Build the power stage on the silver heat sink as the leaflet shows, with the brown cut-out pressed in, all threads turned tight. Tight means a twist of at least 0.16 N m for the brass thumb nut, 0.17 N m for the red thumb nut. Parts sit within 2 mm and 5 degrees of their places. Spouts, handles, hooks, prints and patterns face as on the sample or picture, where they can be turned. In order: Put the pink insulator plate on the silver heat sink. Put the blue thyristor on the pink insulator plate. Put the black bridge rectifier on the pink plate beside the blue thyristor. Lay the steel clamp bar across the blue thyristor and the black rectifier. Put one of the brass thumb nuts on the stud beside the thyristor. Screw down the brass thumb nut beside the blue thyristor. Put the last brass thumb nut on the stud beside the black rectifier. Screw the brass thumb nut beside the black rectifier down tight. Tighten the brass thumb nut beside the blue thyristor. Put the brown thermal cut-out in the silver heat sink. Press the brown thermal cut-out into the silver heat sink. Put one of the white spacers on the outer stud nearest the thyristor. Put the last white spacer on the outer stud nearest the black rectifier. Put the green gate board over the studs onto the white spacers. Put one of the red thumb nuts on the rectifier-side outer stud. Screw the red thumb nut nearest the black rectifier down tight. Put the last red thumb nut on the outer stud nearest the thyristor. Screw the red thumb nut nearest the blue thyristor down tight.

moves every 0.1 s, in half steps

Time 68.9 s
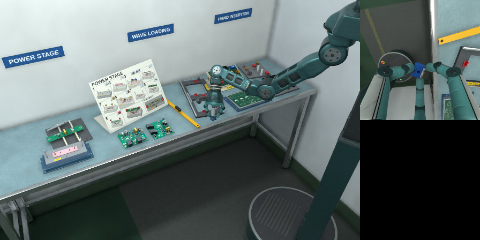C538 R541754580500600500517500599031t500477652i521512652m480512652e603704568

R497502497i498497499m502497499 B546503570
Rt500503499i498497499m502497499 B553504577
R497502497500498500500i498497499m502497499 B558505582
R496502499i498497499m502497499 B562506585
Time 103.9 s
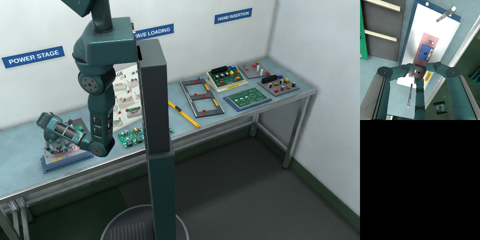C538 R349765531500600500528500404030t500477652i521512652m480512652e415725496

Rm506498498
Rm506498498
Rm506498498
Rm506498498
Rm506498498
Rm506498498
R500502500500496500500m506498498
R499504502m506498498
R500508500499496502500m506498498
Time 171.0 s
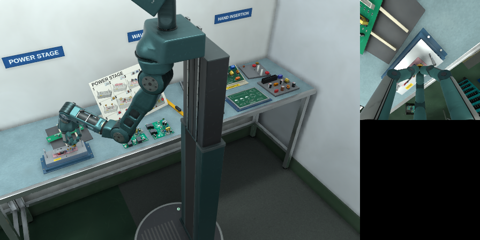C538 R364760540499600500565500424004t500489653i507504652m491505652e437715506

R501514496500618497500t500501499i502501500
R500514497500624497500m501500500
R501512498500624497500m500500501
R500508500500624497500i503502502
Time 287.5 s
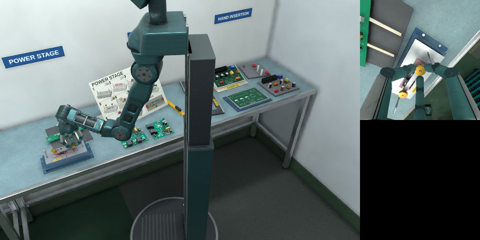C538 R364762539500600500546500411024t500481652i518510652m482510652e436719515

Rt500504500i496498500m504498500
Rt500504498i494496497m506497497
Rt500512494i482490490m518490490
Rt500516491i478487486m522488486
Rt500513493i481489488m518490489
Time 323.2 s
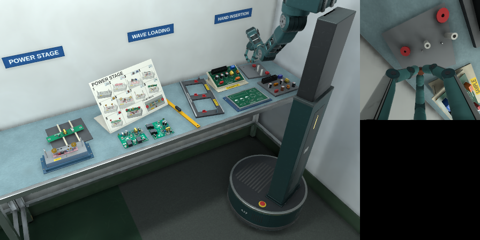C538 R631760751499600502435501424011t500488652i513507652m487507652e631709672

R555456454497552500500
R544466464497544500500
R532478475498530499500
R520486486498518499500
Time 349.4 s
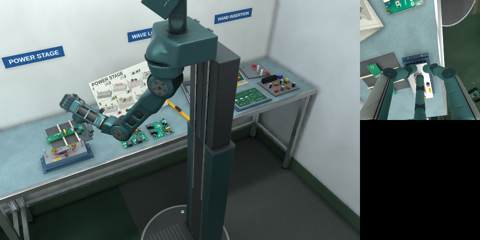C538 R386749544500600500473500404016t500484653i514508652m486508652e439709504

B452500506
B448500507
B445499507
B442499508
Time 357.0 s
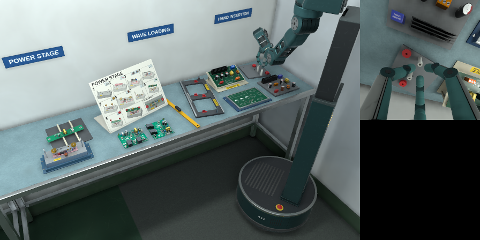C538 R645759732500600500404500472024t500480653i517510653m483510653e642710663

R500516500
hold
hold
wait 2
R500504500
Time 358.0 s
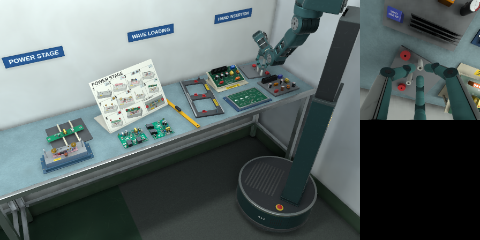C538 R645765732500600500404500472024t500480653i517510653m483510653e642711663

R500528500
R500520500
R500512500
R500506500
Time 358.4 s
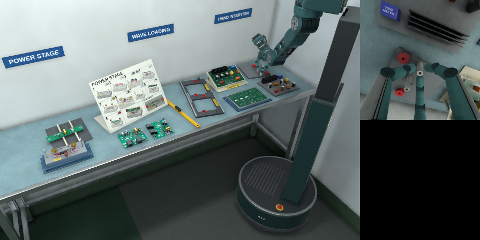C538 R645769732500600500404500472024t500480653i517510653m483510653e642711663

hold
hold
Rt500503500i497498500m503498500
Rt500505500i495497500m505497500
Rt500505500
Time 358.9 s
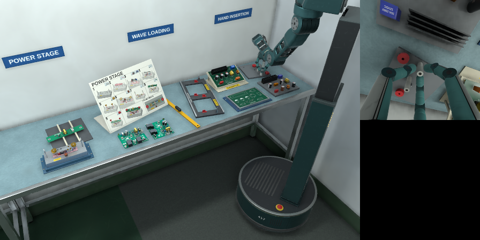C538 R645770732500600500404500472019t500482653i515509653m485509653e642711663

Rt500505500i495497500m505497500
Rt500505500i495497500m505497500
Rt500505500i495497500m503498500
Rt500503498i496498497m504498497
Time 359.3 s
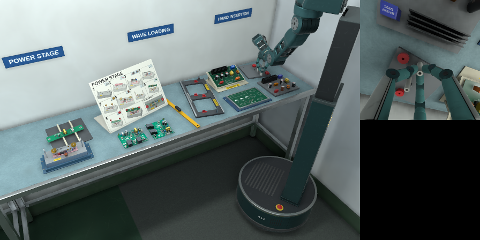C538 R645770732500600500404500472011t500486653i512507654m488507654e642711663

Rt500506496i492495494m508495494
Rt500509495i488493492m512493492
Rm511494494
Ri489494494
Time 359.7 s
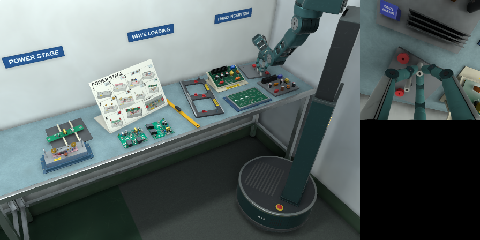C538 R645770732500600500404500472009t500487652i511506652m489506652e642711663

R498492499
R498480499
R496466499500496500500
R488456498500488500500
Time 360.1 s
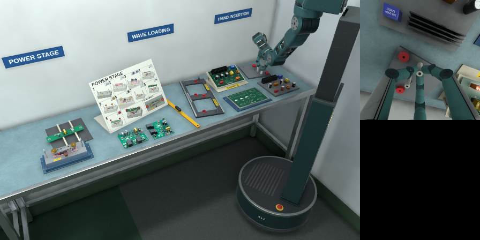C538 R645766732500600500404500471009t500487652i511506652m489506652e642711662

R471448497500474500500
R453444494500460500500
R441442492498450499500
R434444491498446499500
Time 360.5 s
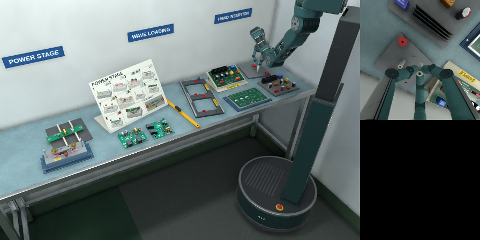C538 R636754731500600500416500446009t500487652i511506652m489506652e639712660

R436446492500444500500
R440448493500446500500
R450456494500454500500
R460464495499464502500
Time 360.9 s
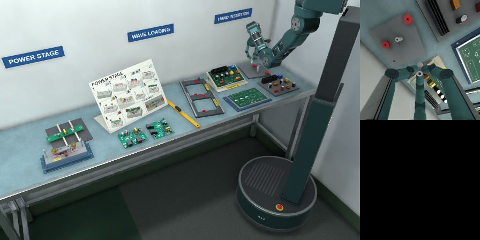C538 R624744730501600500440501420009t500487652i511506652m489506652e634712659

R471476497499476502500
R483486499500486500500
hold
R497498500
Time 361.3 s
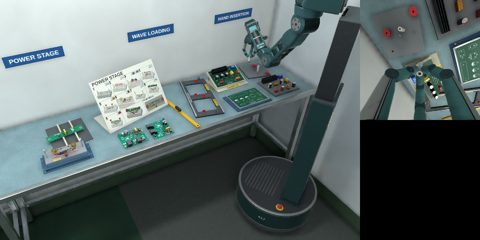C538 R619739729501600500453501412009t500487652i511506652m489506652e633712659

R500500500500500503500
hold
R500500500500500500500
hold
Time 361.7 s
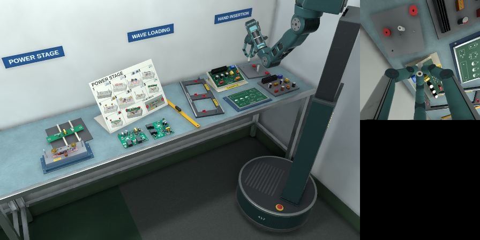C538 R619739729500600500453500412009t500487652i511506652m489506652e633712659

B500500504
B499500512
Rt500509495i490493494m509494495 B498500522
R500500497 B497500531
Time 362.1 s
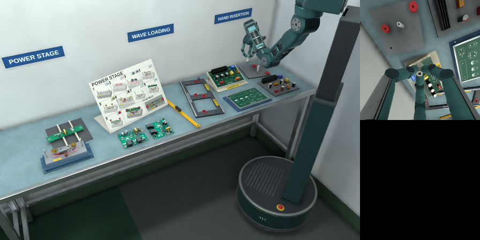C538 R615739727500600500456500410009t500487652i511506652m489506652e632712658

B496500539
R498500499 B496500547
B495500554
B495500560
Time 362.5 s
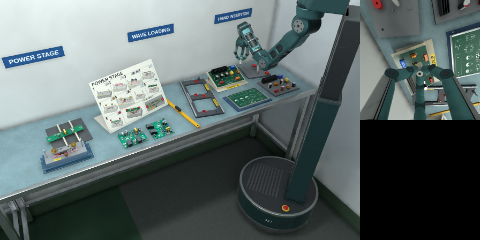C538 R600739718500600500469500405009t500487652i511506652m489506652e626712651

R498500499 B494500566
B494500571
B493500575
B493499578
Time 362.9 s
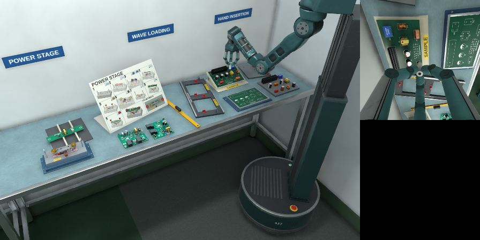C538 R580739700500600500489500401009t500487652i511506652m489506652e620712640

B493499581
Ri490493494m509493495 B493499582
Ri490493494m509493495 B492499583
Ri490493494m509493495 B492499582
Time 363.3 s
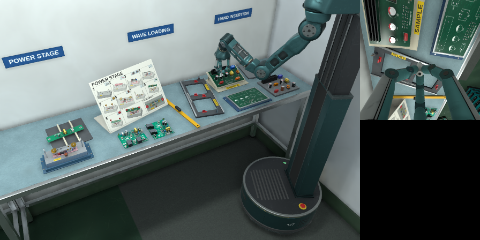C538 R563739674500600500514500401009t500487652i511506652m489506652e616712626

R501498498i490493494m509493495 B493499580
Ri490493494m509493495 B493499578
Ri490493494m509493495 B493499575
Ri490493494m509493495 B494499570
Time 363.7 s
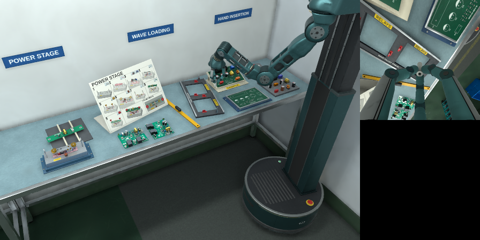C538 R552739645500600500537500407009t500487652i511506652m489506652e615712611

Ri490493494m509493495 B495499565
Ri490493494m509493495 B495499559
R499500502i490493494m509493495 B495499553
R500500503i490493494m509493495 B496499545
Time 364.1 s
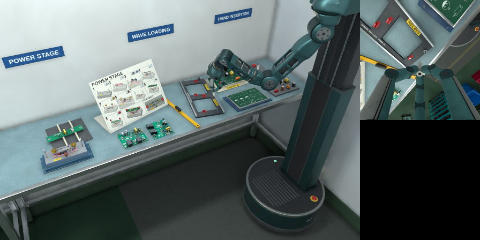C538 R549739623500600500553500415009t500487652i511506652m489506652e617712601

Ri490493494m509493494 B497499537
Ri490493494m509493494 B498500529
Ri490493494m509493495 B498500521
Ri490493494m509493495 B499500512
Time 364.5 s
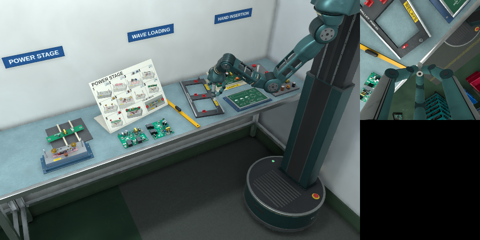C538 R549739611500600500561500421009t500487652i511506652m489506652e618712595

R500500503i490493494m509493495 B501500504
Ri490493494m509493495 B505500500
Ri490493494m509493495 B510500499
Ri490493494m509493495 B516500498
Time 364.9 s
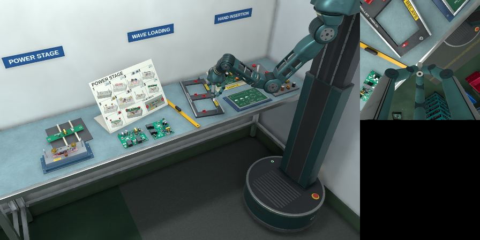C538 R548739610500600500561500421009t500487652i511506652m489506652e617712594

Ri490493494m509493494 B522500498
Ri490493494m509493494 B528500498
Ri490493494m509493495 B533500498
Ri490493494m509493495 B538500497
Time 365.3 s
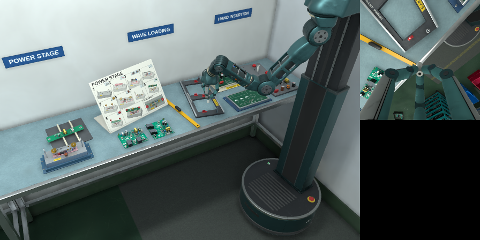C538 R538739606500600500560500420009t500487652i511506652m489506652e607712589

Ri490493494m509493495 B543500496
Ri490493494m509493495 B548500494
Ri491493494m509493495 B552499493
Ri491493494m509493495 B557499492
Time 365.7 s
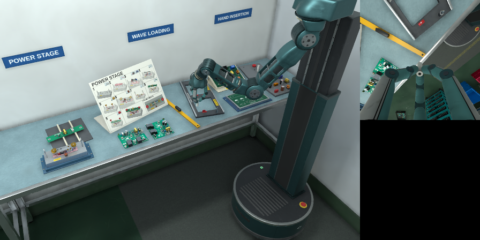C538 R521739598500600500559500419009t500487652i511506652m489506652e589712580

Ri491493494m509493494 B560499492
Ri491493495m509493495 B564500492
Ri491493495m509493495 B566499492
Ri491492495m509493495 B569499490
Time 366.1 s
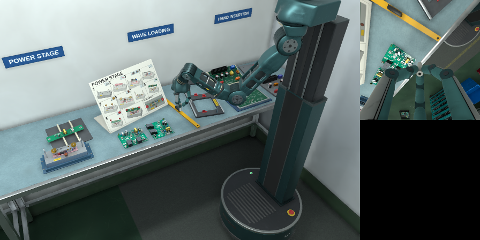C538 R497739588500600500557500417009t500487652i511506652m489506652e566712568

Ri490492494m509492495 B571499490
Ri490492494m509492495 B572500492
Ri491492494m509492495 B573500491
Ri491492494m509492494 B574499489
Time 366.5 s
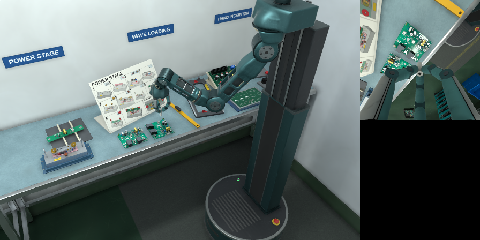C538 R470739576500600500554500416009t500487652i511506652m489506653e538712554

Ri491492494m509492494 B574499488
Ri491492494m509492494 B574499490
Ri491492494m509492494 B573499491
Ri491492494m509492494 B572499490
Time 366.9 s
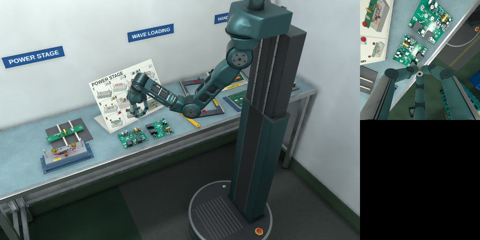C538 R442739567500600500551500414008t500487652i511506652m489506652e509712543

Ri491492494m508492494 B571499491
Ri491492494m508492494 B568500491
Ri491492495m508492495 B565500491
Ri491492495m508492495 B562499490
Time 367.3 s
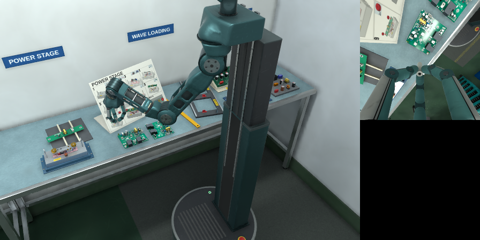C538 R419739559500600500549500413009t500487652i511506652m489506652e483712532

Ri491492494m508492495 B559499490
Ri491492494m509492495 B555500494
Ri491492494m509492495 B550500495
Ri491492494m509492494 B546500493
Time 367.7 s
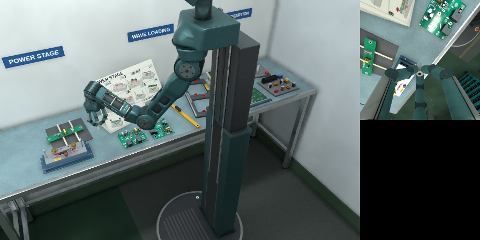C538 R394739551500600500547500412009t500487652i510506652m489506652e460712524

Ri491492494m509492494 B541500493
Ri491492494m509492494 B536500495
Ri491492494m508492495 B531500495
Ri491492494m508492495 B525500496
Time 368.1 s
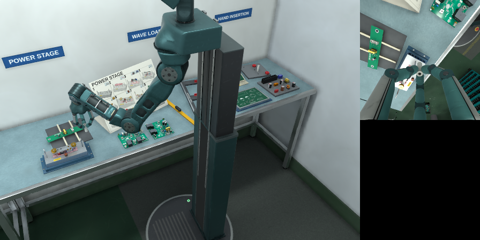C538 R380739548500600500545500411008t500487652i510506652m489506652e445712519

Ri491492494m508492494 B520500497
Ri491492494m508492494 B514500497
Ri491492494m508492494 B508500498
Ri491492494m508492495
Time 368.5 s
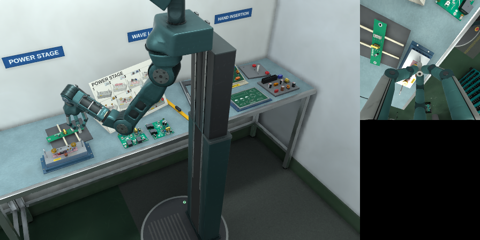C538 R374739546500600500545500411009t500487652i510506652m489506652e439712517

Ri491492494m508492495
Ri491492494m508492495
Ri491492494m508492495
Ri491492494m508492495
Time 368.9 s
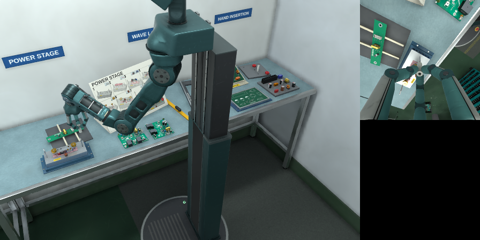C538 R374739546500600500545500410009t500487652i510506652m489506652e439712517

Ri491492494m508492495
Ri491492494m508492495
Ri491492494m508492495
Ri491492494m508492495
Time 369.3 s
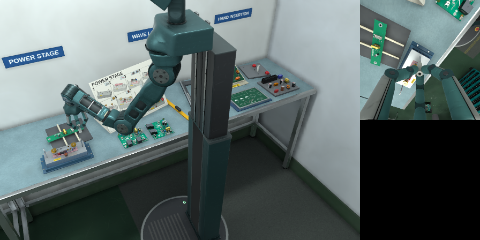C538 R374739546500600500544500410009t500487652i510506652m489506652e439712517

Ri491492495m508492495
R498504499i491492495m508492495
R497512495i491492494m508492495
R495520490i491492494m508492495
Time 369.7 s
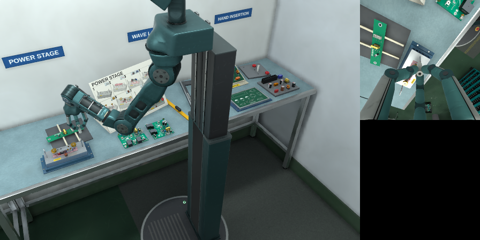C538 R374740546500600500544500410009t500487652i511506653m489506652e440712517

R493524489i491492494m508492495
R494520492i491492494m508492495
R497510497i491492494m508492495
Ri491492494m508492495
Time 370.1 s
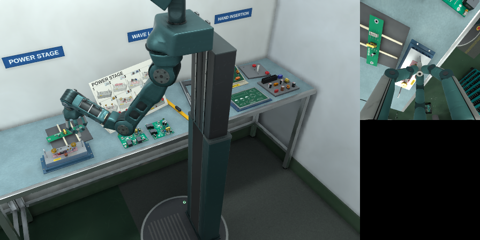C538 R373744544500600500544500410009t500487652i510506652m489506652e440712516

R500500500i491492494m508492495
Ri491492494m508492495
Ri491492494m508492495
Ri491492494m508492495
Ri492492494m508492495
Ri492492494m508492495
R501502498i491492494m508492495
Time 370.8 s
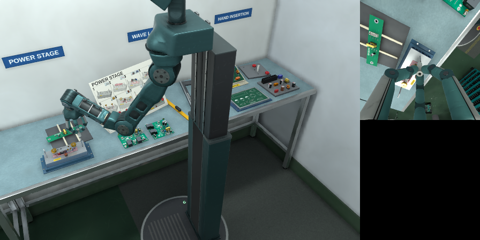C538 R373744544500600500544500410009t500487652i511506652m489506652e440712516

R501506498i491492495m508492495
R501508498498500499500i491492495m508492495
R501508498i491492495m508492495
R500508500i491492494m508492495
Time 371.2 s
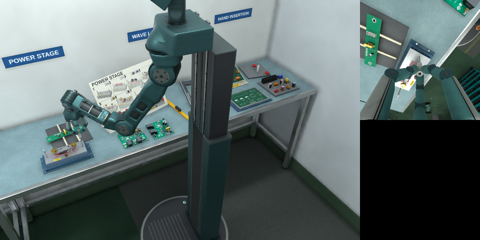C538 R373746544501600500544499410009t500487652i511506652m489506652e441712516

R500510500i491492494m508492495
R500508500i491492494m508492495
Ri491492494m508492495
Ri491492494m508492495
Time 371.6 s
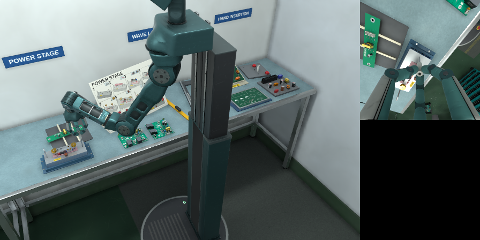C538 R373747544501600500544499410009t500487652i510506652m489506652e441713516

Ri491492494m508492495
Ri492492494m508492495
R500502500i492492494m508492495
R500512500i492492494m508492495
R501524498i492492495m508492495
R501536498i492492495m508491495
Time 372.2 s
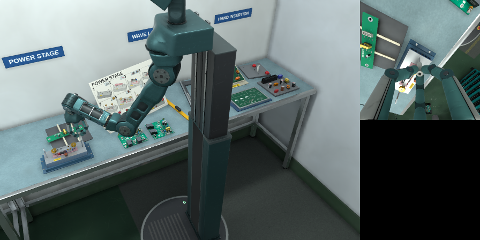C538 R373751544501600500544499410009t500487652i511506652m489506652e442713515

R500546500i492492495m508491495
R500546500i491492495m508491495
R500538500i491492495m508491495
R500528500i491492495m508491495
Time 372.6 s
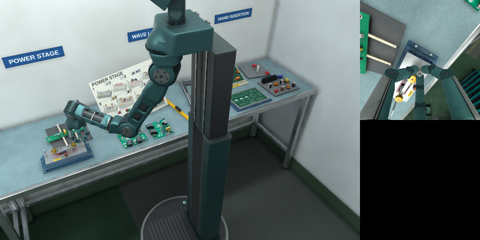C538 R373760544501600499544499410009t500487652i511506652m489506652e444714515

R500518500i491492494m508491495
Ri491492494m508491495
Ri491492494m508491495
Ri492492494m508491495
Ri492492494m508491495
Rt500505498i495495497m505495497
